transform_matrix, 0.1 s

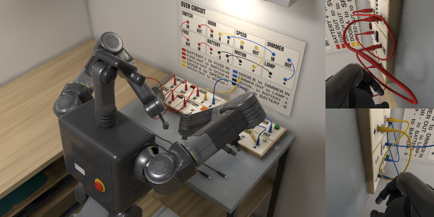R 452 -217 58, 1 -82 -57, 100 -1 3, 5, tips 15 33 124, 16 61 126, 6 43 74, -10 40 66, -21 39 59. L 453 257 57, 2 82 -57, -100 1 -3, 5, tips 15 -32 124, 16 -60 125, 6 -44 74, -10 -40 66, -22 -39 59. Base. Camera -477 -747 1186, 54 53 -65, 67 -74 -5
right matrix: 0.025 1.000 0.011 0.452 0.572 -0.006 -0.820 -0.217 -0.820 0.027 -0.572 0.058; gripper: 0.005; thumb: 0.015 0.033 0.124; index: 0.016 0.061 0.126; middle: 0.006 0.043 0.074; ring: -0.010 0.040 0.066; little: -0.021 0.039 0.059
left matrix: 0.019 -1.000 0.023 0.453 -0.571 0.008 0.821 0.257 -0.821 -0.029 -0.570 0.057; gripper: 0.005; thumb: 0.015 -0.032 0.124; index: 0.016 -0.060 0.125; middle: 0.006 -0.044 0.074; ring: -0.010 -0.040 0.066; little: -0.022 -0.039 0.059
base: 0.000 0.000 0.000

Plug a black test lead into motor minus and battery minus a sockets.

right matrix: 0.026 1.000 0.011 0.454 0.573 -0.006 -0.820 -0.217 -0.819 0.027 -0.573 0.058; gripper: 0.004; thumb: 0.016 0.033 0.124; middle: 0.006 0.044 0.074; ring: -0.010 0.040 0.065
left matrix: 0.019 -1.000 0.023 0.455 -0.571 0.008 0.821 0.257 -0.821 -0.028 -0.570 0.057; thumb: 0.015 -0.033 0.125; index: 0.015 -0.061 0.126; little: -0.021 -0.039 0.059
base: -0.005 0.000 0.000
